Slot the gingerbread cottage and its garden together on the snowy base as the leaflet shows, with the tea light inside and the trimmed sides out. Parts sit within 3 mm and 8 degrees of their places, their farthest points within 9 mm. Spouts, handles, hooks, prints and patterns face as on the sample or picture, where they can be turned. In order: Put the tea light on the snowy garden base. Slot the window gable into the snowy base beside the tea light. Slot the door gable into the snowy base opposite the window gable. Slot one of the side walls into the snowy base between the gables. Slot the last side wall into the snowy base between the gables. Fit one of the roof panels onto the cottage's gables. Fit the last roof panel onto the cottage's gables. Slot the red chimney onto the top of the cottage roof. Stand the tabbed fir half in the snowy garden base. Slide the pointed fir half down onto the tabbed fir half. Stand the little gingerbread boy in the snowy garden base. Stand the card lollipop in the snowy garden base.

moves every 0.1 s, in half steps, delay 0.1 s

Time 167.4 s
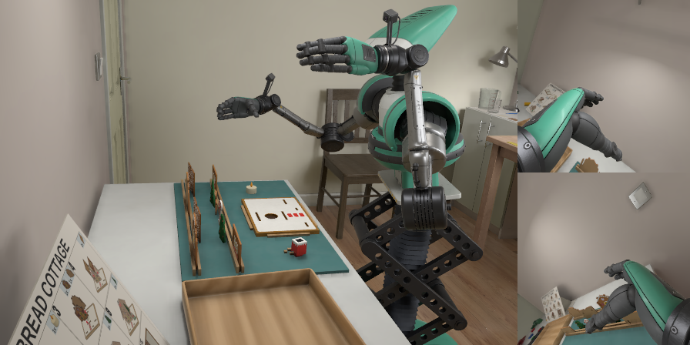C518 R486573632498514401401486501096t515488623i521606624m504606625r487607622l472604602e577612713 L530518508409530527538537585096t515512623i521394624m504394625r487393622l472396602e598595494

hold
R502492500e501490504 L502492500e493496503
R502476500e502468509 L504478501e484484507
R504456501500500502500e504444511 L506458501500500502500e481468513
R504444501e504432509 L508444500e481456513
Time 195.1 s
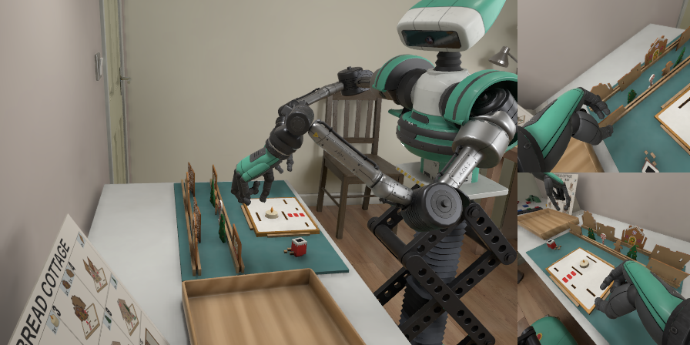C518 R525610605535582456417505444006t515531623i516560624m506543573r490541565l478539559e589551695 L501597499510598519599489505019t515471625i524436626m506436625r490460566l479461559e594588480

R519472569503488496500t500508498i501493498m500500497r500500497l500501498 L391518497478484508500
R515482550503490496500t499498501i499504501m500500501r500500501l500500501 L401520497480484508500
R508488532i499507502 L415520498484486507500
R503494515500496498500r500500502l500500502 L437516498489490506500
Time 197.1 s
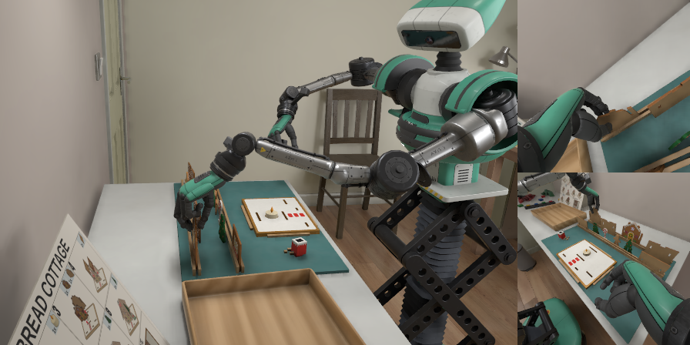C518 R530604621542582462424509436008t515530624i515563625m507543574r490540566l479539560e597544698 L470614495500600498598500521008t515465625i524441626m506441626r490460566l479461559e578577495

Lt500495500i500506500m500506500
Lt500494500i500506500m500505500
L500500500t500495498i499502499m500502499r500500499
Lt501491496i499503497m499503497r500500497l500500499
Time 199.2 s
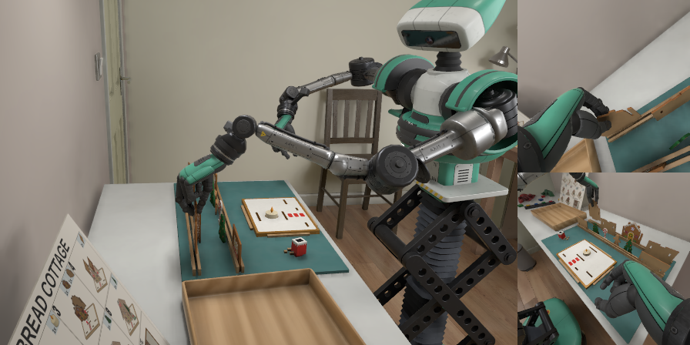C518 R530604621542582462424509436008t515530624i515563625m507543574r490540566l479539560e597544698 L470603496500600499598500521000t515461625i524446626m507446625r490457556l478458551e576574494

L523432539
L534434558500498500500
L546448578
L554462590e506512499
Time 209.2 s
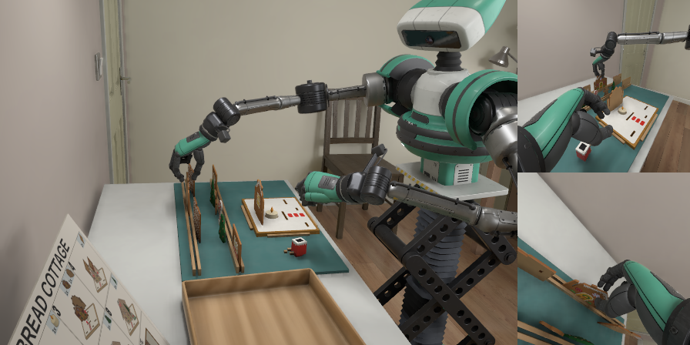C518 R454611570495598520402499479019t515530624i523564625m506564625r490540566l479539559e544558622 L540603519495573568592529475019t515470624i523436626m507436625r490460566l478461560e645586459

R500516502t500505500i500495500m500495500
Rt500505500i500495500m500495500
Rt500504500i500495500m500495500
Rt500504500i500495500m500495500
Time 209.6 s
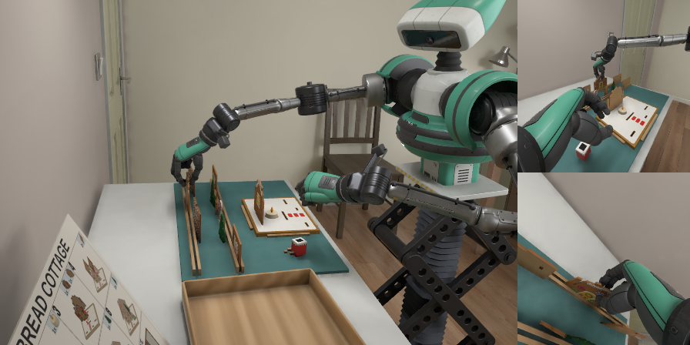C518 R453613570495598520402499479008t515535624i524558625m506558625r490540566l479539559e544559622 L540603519495573568592529475019t515470624i523436626m507436625r490460566l478461560e645586459

Rt500505500i500495500m500495500
Rt500501500m500498500
Rt500505498i499499499m500498498r500500499
Rt501510496i499497498m500497497r500500497l500501498
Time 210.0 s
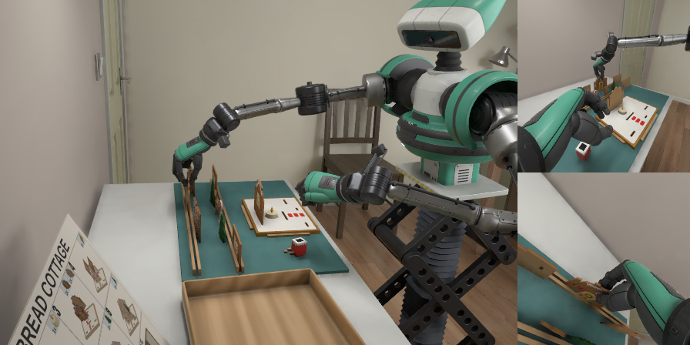C518 R453613570495598520402499479001t515537625i524554626m506554626r490540566l479539559e544559622 L540603519495573568592529475019t515470624i523436626m507436625r490460566l478461560e645586459

Rt501513495i499496498m500495497l501500497
Rt501511496r500500497l501501497
R502492500t501510497i499495498r500500497l501501498
R502482500t501509497r500500497l500500498
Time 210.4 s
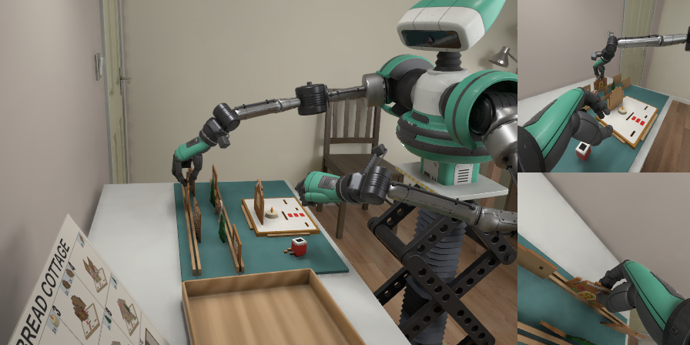C518 R453613570495598520402499479000t515540624i524554625m507554625r490540563l479539557e544559622 L540603519495573568592529475019t515470624i523436626m507436625r490460566l478461560e645586459

R500466500r500500497l500500498
R500458500
R500462500m499495498r500501497l500501498
R502476500l500501498
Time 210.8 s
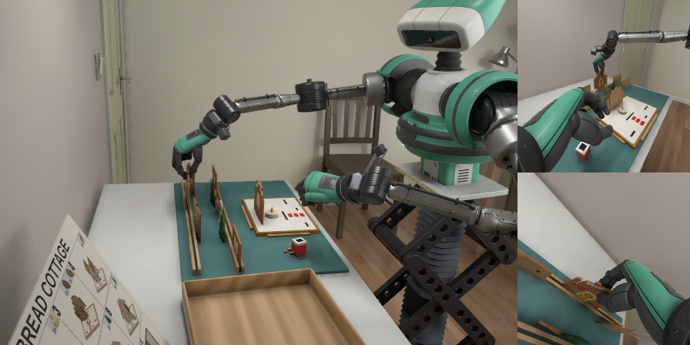C518 R454607570495598520402499479000t515539624i524554625m507554625r491540559l479540554e543557623 L540603519495573568592529475019t515470624i523436626m507436625r490460566l478461560e645586459

R500486500l500501498
Rr499501498l500501498
hold
hold
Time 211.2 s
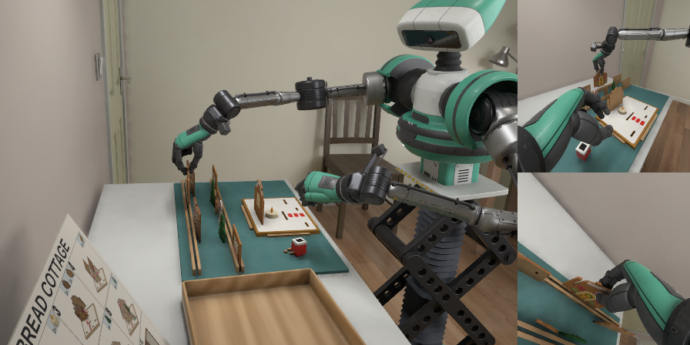C518 R454605570495598520402499479000t515539624i524554625m506554625r490541557l478541552e543556624 L540603519495573568592529475019t515470624i523436626m507436625r490460566l478461560e645586459

R508492500r500502499
R521480498
R539462498
R556448495
R573438494
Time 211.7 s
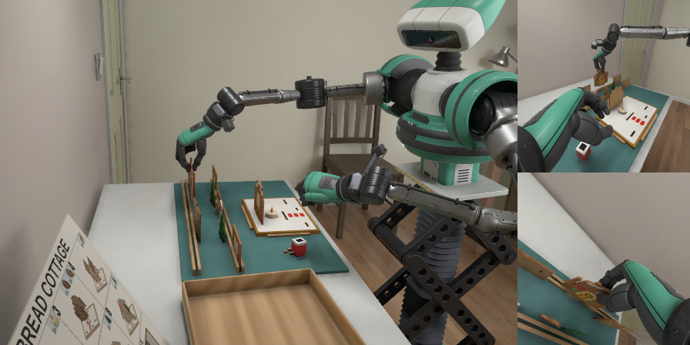C518 R457601570494598520402499479000t515539624i524554625m506554625r490543555l478542551e543555628 L540603519495573568592529475019t515470624i523436626m507436625r490460566l478461560e645586459

R585432492e501474549
R596432490e503472545
R600438489502498498500e503478535
R604450488e506484534
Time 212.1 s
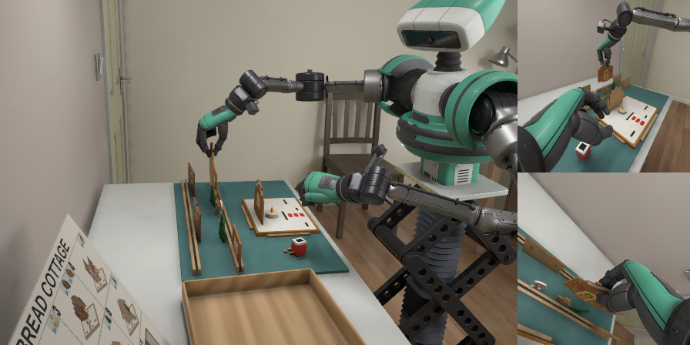C518 R473588568494598520402498479000t515539624i524554625m506554625r490543555l478542551e543551638 L540603519495573569592529475019t515470624i523436626m507436625r490460566l478461560e645586459

R608462489
R612474489500500500500
R614486488
R614502488
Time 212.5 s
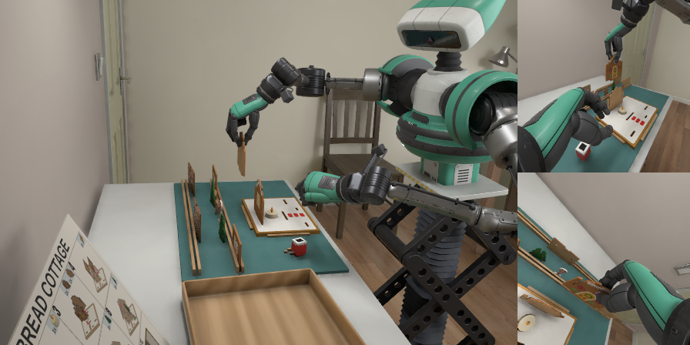C518 R494580566493598520403497478000t515539624i524554625m506554625r490543555l478542551e544549643 L540603519495573569592529475019t515470624i523436626m507436625r490460566l478461560e645586459

R613516487e500506500
R600538489
R581556491
R556578495
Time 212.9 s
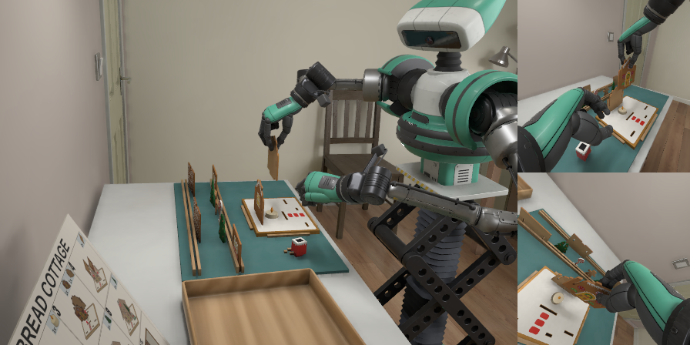C518 R516583563492598519403496478000t515539624i524554625m506554625r490543555l478542551e544551644 L540603519495573568592529475019t515470624i523436626m507436625r490460566l478461560e645586459

R533592496
R515592499
R504582499e507532505
R500558500e506518503
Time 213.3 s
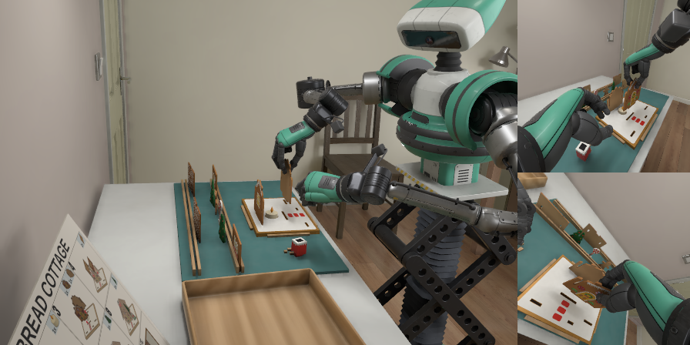C518 R524600562493598520403498478000t515539624i524554625m506554625r490543555l478542551e545559644 L540603519495573568592529475019t515470624i523436626m507436625r490460566l478461560e645586459

R500536500e504510503
R502516500
hold
hold
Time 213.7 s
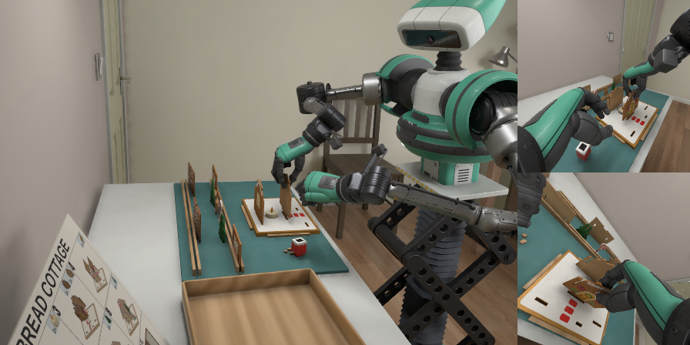C518 R524609562493598520403498478000t515539624i524554625m506554625r490543555l478542551e546562644 L540603519495573568592529475019t515470624i523436626m507436625r490460566l478461560e645586459

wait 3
R500498500
hold
hold
R500502500500498500500
R500506498500498502500
R502510498
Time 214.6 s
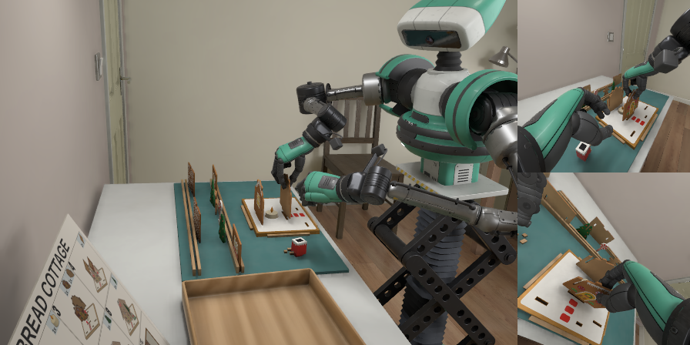C518 R524609562493598520403498477000t515539624i524554625m506554625r490543555l478542551e546562644 L540603519495573568592529475019t515470624i523436626m507436625r490460566l478461560e645586459

R502510498
R500512500
R500512500
R500512500
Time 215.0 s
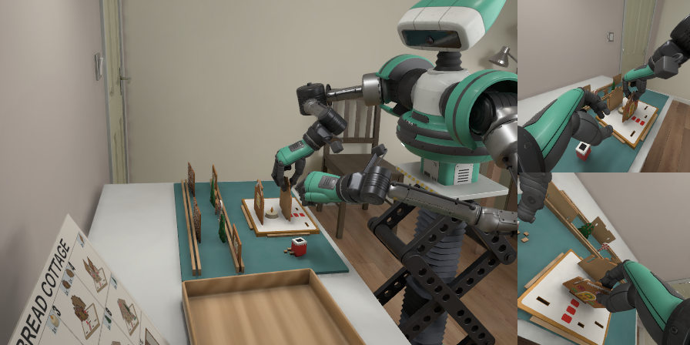C518 R524611562492598520403497477000t515539624i524554625m506554625r490543555l478542551e547563644 L540603519495573568592529475019t515470624i523436626m507436625r490460566l478461560e645586459

R502510500
hold
R500508502
R500506502
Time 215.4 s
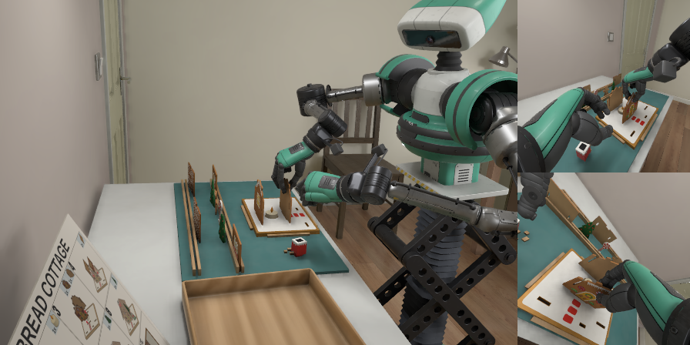C518 R524612562492598519403496477000t515539624i524554625m506553625r490543555l478542551e547563644 L540603519495573568592529475019t515470624i523436626m507436625r490460566l478461560e645586459

hold
hold
R500508500t502516494i498493498m499492496r500500501l500500501
R500510500t503526488i497488495m499487493
R502512500t504528487i497487494m499486492
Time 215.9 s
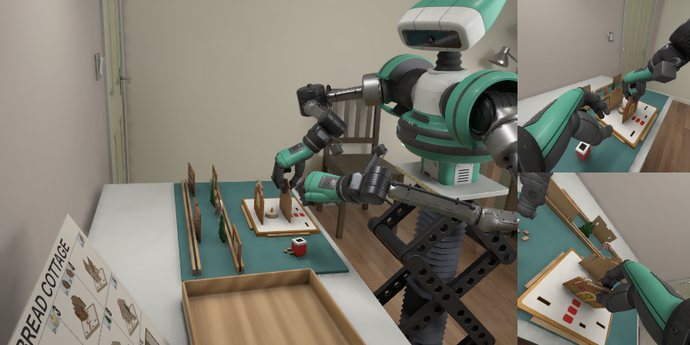C518 R524612562492598519403496477000t515539624i523554625m506553625r490543556l478542551e547564644 L540603519495573568592529475019t515470624i523436626m507436625r490460566l478461560e645586459

R502514502500500500500
R502516502l500500499
R500516502m499487493r500500499
R500516502
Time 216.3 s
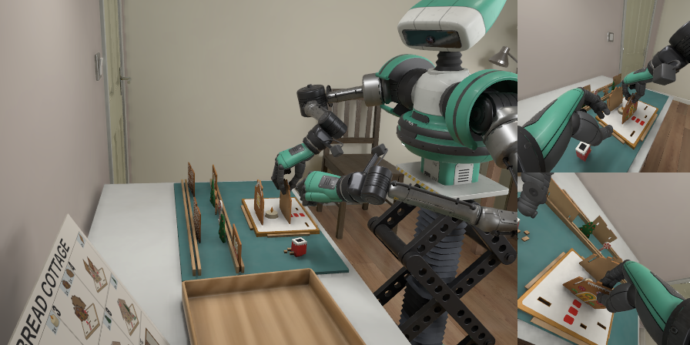C518 R524613562491598519403496477000t515540624i523553625m506553624r490543556l478542551e547564645 L540603519495573568592529475019t515470624i523436626m507436625r490460566l478461560e645586459

hold
hold
R502512502
R502508502
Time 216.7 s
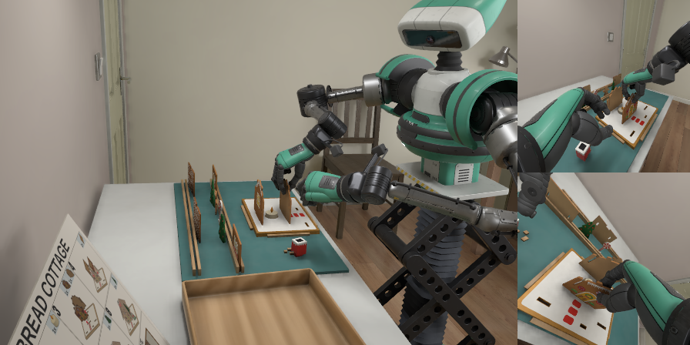C518 R524613562491598519403496477000t515540624i523553625m509553624r490543556l478542551e547564645 L541603519495573568592529475019t515470624i523436626m507436625r490460566l478461560e645586459

R502506500500500500500
R502502500
hold
R500502500
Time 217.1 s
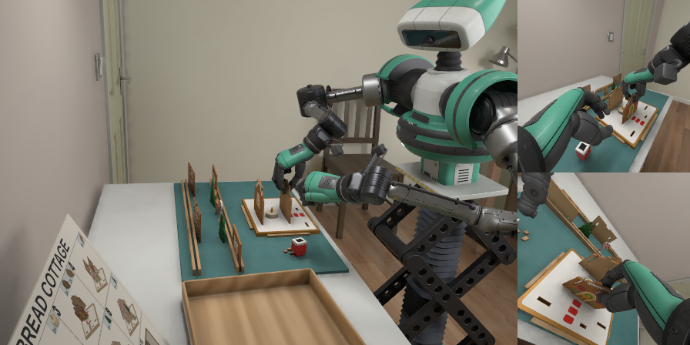C518 R524613562491598519403495477000t516540624i523553625m509553625r490543556l478542551e547564645 L540603519495573568592529475019t515470624i523436626m507436625r490460566l478461560e645586459

hold
Ri498488495m496486492
hold
Rt502515495i499494498m498492497
R500500500t499500500i499500500m500499500
R500498500t500499500i499501500m500501500
Rt500499499i499501499m500502499
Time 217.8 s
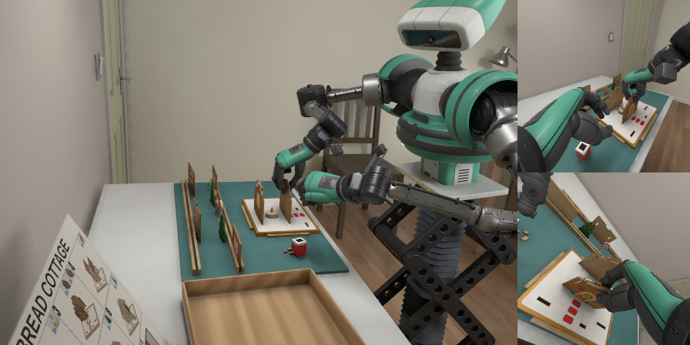C518 R524612562491598519403496477000t516538624i524554625m509553625r490543556l478542551e547564645 L540603519495573568592529475019t515470624i523436626m507436625r490460566l478461560e645586459

Rt500499499i499502499m500502499
Rt500498500i500503500m500503500
Rt500496500i500504500m501503500
Rt500497500i500502500m500504500r500500501l500500501
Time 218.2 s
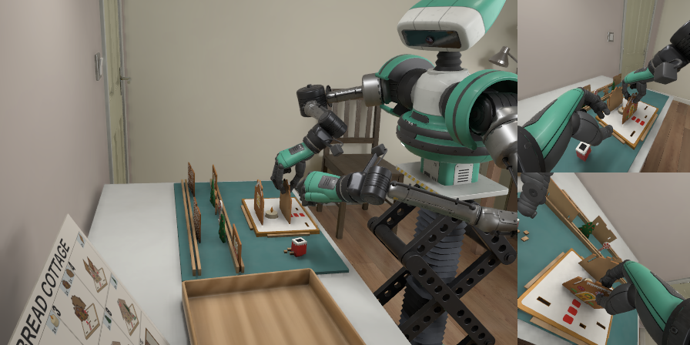C518 R524612562491598519403496477005t516536624i523557625m509556625r490543556l478542551e547564645 L540603519495573568592529475019t515470624i523436626m507436625r490460566l478461560e645586459

Ri500502500m499503500r500498504l501499504
Rr500499504l501499503
R500500500i501502501m498501501r500498506l501498505
Rt499500501l500500503
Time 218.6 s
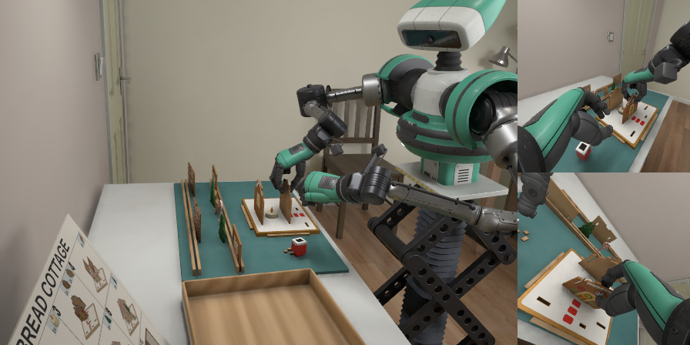C518 R524612562491598519403496477011t516534624i523559625m508560625r490542560l478541554e547564645 L540603519495573568592529475019t515470624i523436626m507436625r490460566l478461560e645586459

Rr500500504l500500503
Rm499500500r500500502l500500502
R500502500r500500502
Rr500500502l500500501
Rr500500502
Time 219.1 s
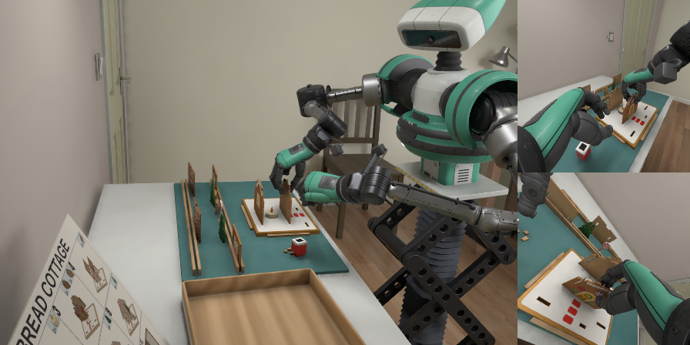C518 R524613562491598519403496477012t515534625i524560625m506560625r490541564l478540558e547564645 L540603519495573568592529475019t515470624i523436626m507436625r490460566l478461560e645586459

Rl501500501
Rl501499501
R500498500
R500492498
R501484496
R503472494
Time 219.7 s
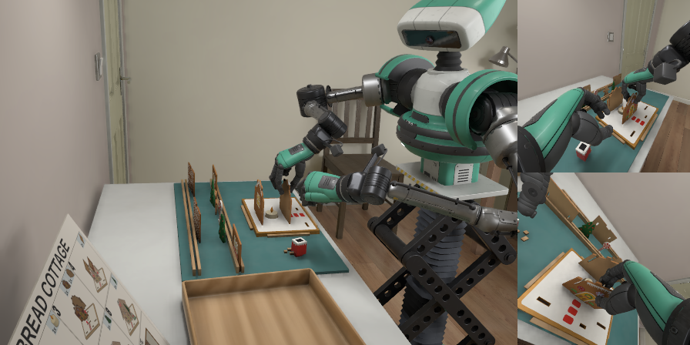C518 R524612562491598519403496477012t515534625i524560625m506560625r490541566l479539559e547564645 L540603519495573568592529475019t515470624i523436626m507436625r490460566l478461560e645586459

R501460494t500498500i500502500m500502500e493480493
R497446495t500496500i500503500m500504500e492474498
R489442502e493472503
R476450518m500502500e498476518
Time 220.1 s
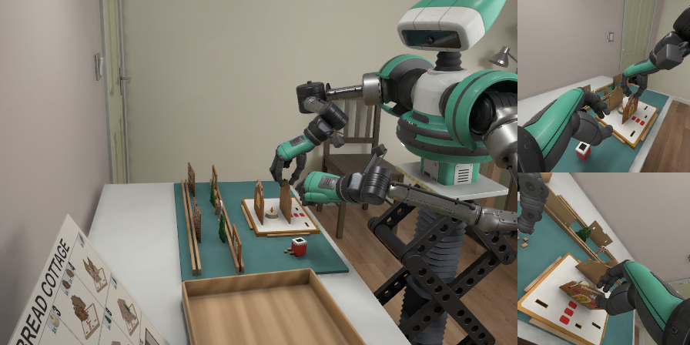C518 R524605561491598519403495477015t515532625i524562625m506562625r490540566l479539559e546561644 L540603519495573568592529475019t515470624i523436626m507436625r490460566l478461560e645586459

R461466535e505480536
R443486554500502498500
R432500564
R425512573
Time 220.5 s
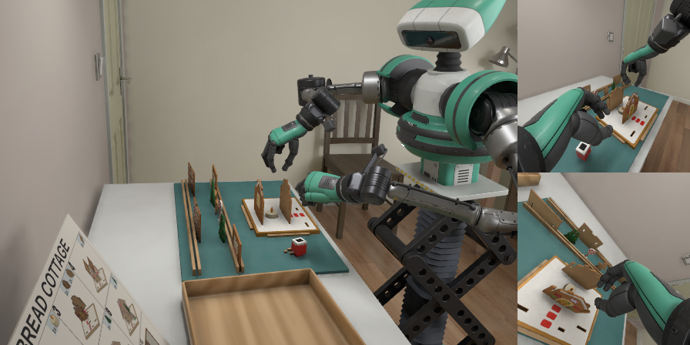C518 R517597567492598519403496477019t515530625i524563625m506564625r490540566l479539559e547557650 L540603519495573568592529475019t515470624i523436626m507436625r490460566l478461560e645586459

R422514574
R422514574500502500500
R422514574e522492543
R423516572500500498500
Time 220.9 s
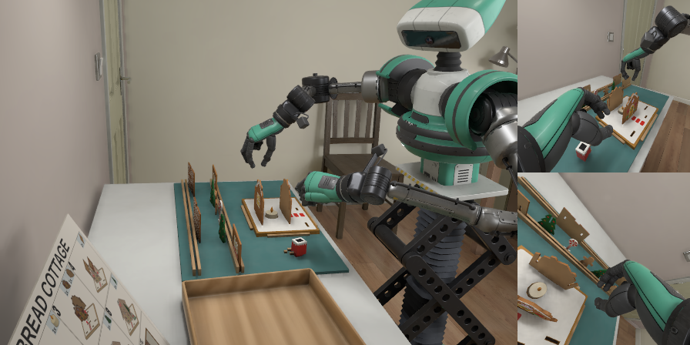C518 R502600582493598519402497478019t515530625i524563625m506564625r490540566l479539559e551557661 L540603519495573568592529475019t515470624i523436626m507436625r490460566l478461560e645586459

R422514574500500498500
R422516574
R422516574500502500500
R425518569
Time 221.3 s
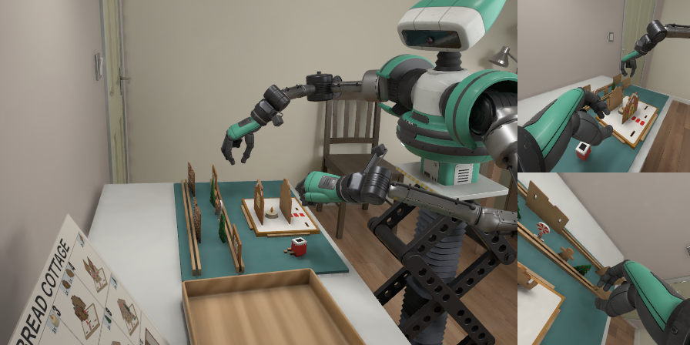C518 R486603597494598520402499478019t515530625i524563625m506564625r490540566l479539559e555556667 L540603519495573568592529475019t515470624i523436626m507436625r490460566l478461560e645586459

R432522564
R445528550500500500500e502500502
R460530537
R475526522
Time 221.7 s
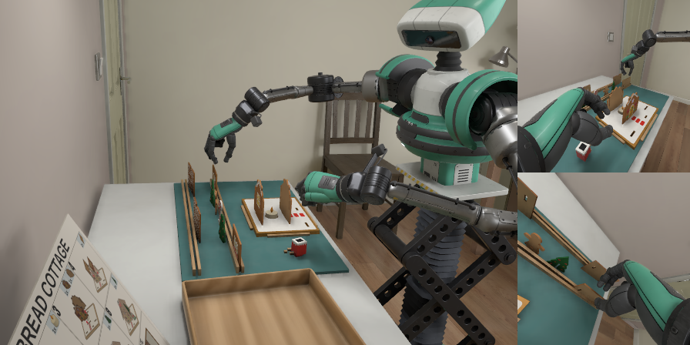C518 R472608610495598520402500479019t515530625i524563625m506564625r490540566l479539559e556557669 L540603519495573568592529475019t515470624i523436626m507436625r490460566l478461560e645586459

R490524510
hold
hold
hold
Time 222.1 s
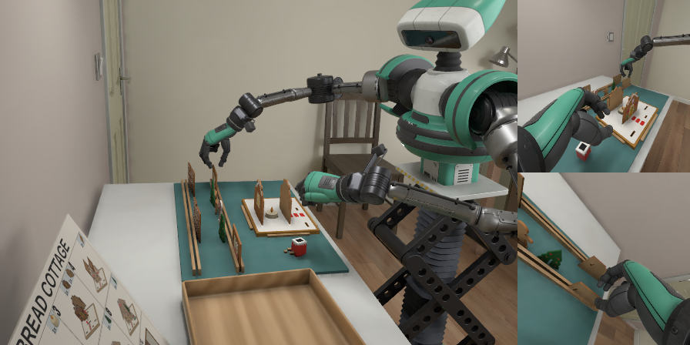C518 R469613613495598520402500479019t515530625i524563625m506564625r490540566l479539559e556558668 L540603519495573568592529475019t515470624i523436626m507436625r490460566l478461560e645586459

hold
R500508502
R499518504
R499532506
R498538508t500505500i500497500m500497500
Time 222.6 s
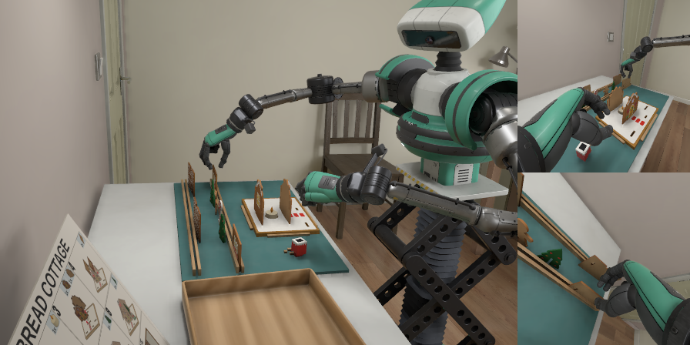C518 R469614613495598520402499479019t515530625i524563625m506564625r490540566l479539559e556558668 L540603519495573568592529475019t515470624i523436626m507436625r490460566l478461560e645586459

R500536508500502500500t500507500i500495500m500495500
R499524506i500494500m500495500
R500512502t500506500i500494500m500495500
Rt500506500i500494500m500495500
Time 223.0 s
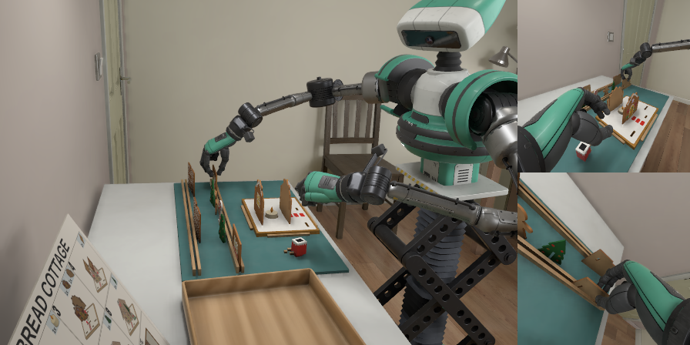C518 R469621615495598520402499480009t515536625i524559626m506560625r490540566l479539559e557561668 L540603519495573568592529475019t515470624i523436626m507436625r490460566l478461560e645586459

Rt500506500i500494500m500495500
Rt500502500i499497500m500494500
Rt501505498i499497499m500499499
Rt501510497i499496498m500498498r500500498l500500499
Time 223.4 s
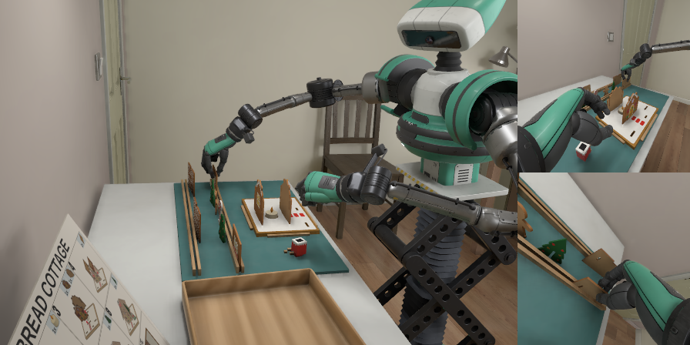C518 R469621615495598520402499480001t515539626i525554626m506555626r490540566l479539559e557561668 L540603519495573568592529475019t515470624i523436626m507436625r490460566l478461560e645586459

Rt502515495i499494497m500497497r500500497l500500497
Rt501514495i498493497m499495497
Rr500500497l501500497
R502496500r500500497
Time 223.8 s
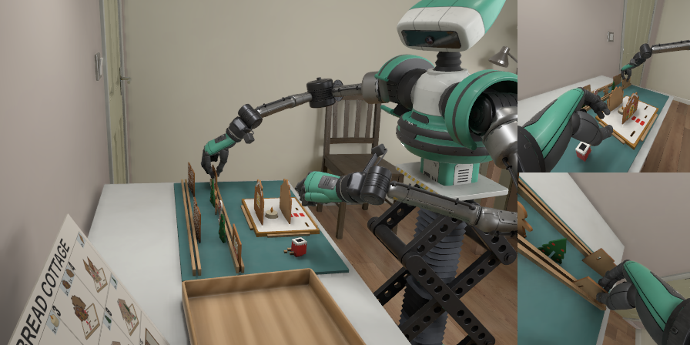C518 R469621615495598520402499480000t515541625i524555626m506555625r490540564l479539557e557561668 L540603519495573568592529475019t515470624i523436626m507436625r490460566l478461560e645586459

R502488500t501512496m500495498l501501498
R500474500r500500497l500500498
R500462500
R500460500t501511496r499500497l500500498
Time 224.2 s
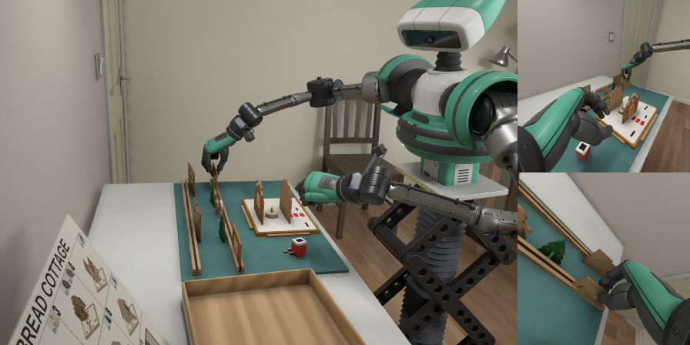C518 R469620615495598520402499480000t514541625i524555626m506555625r491540561l479540555e557560669 L540603519495573568592529475019t515470624i523436626m507436625r490460566l478461560e645586459

R500468500l500501498
R500480500r500501498
Ri499494498l500501499
hold
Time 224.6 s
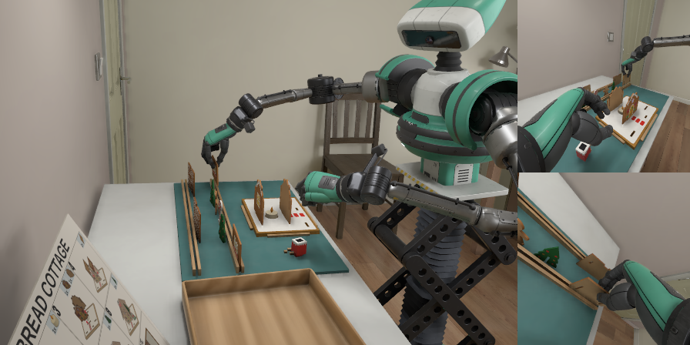C518 R469613615495598520402499480000t514540625i524554626m506555625r490540558l479540552e557558669 L540603519495573568592529475019t515470624i523436626m507436625r490460566l478461560e645586459

Rr499501499l500501499
hold
R502498498
R505490495500496500500t502511496r500502499
R511478488500492500500
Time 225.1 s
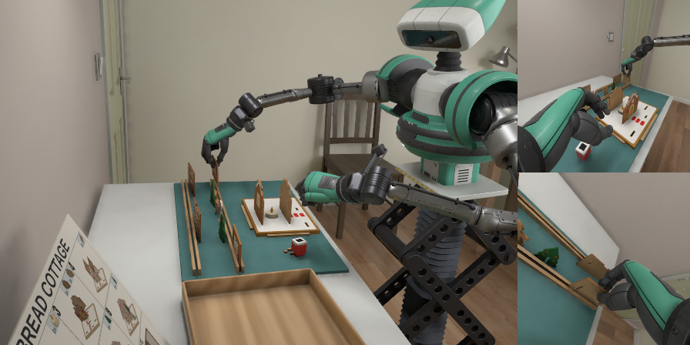C518 R469613615495598520402499480000t514540625i524554626m506555625r490542557l478541551e557558669 L540603519495573568592529475019t515470624i523436626m507436625r490460566l478461560e645586459

R517460477498484498500
R527446467498478498500e504476511
R535430458498470498500
R541422449498466498500
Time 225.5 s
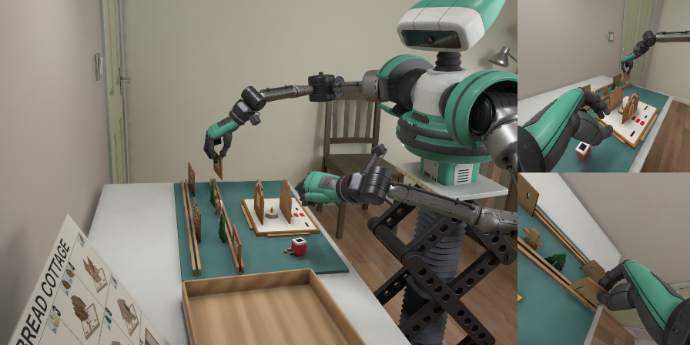C518 R472606610494598519405500470000t515540624i524554626m506555625r490543556l478541551e557556670 L540603519495573568592529475019t515470624i523436626m507436625r490460566l478461560e645586459

R544420443496462497500
R546426444496460497500
R546432444498460498500
R544440441498460498500
